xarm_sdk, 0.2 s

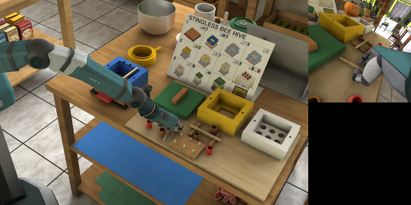R 407 699 15, -21 27 -94, 80 60 0, 9, tips 18 30 107, 18 64 108, 7 43 74. Base. Camera 1234 75 1053, -63 41 -66, 52 85 4
arm.set_servo_cartesian([407.1, 698.9, 15.2, -179.8, -20.0, 126.7])
arm.set_gripper_position(76)
arm.move_thumb(18.0, 30.0, 106.6)
arm.move_index(17.9, 63.9, 107.5)
arm.move_middle(6.6, 43.4, 73.9)
base.move(0.0, 0.0, 0.0)

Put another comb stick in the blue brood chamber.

arm.set_servo_cartesian([407.2, 699.3, 10.3, -179.9, -20.1, 126.8])
arm.move_index(17.9, 64.2, 107.9)
arm.move_middle(6.6, 43.4, 73.7)
